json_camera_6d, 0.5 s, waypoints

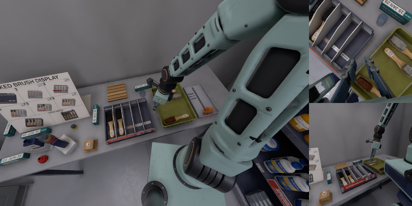R 5 19 666, -23 45 86, 32 -80 50, 28. Base. Camera 695, 0 -53 -85
{"arm": {"position": [0.005, 0.019, 0.666], "rotation": [-0.918, -0.395, -0.035, 0.325, -0.801, 0.504], "gripper": 0.028}, "base": [0.000, 0.000, 0.000]}

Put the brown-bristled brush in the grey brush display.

{"arm": {"position": [0.152, 0.045, 0.676], "rotation": [-0.929, 0.050, -0.368, -0.248, -0.822, 0.513], "gripper": 0.028}, "base": [0.000, 0.000, 0.000]}
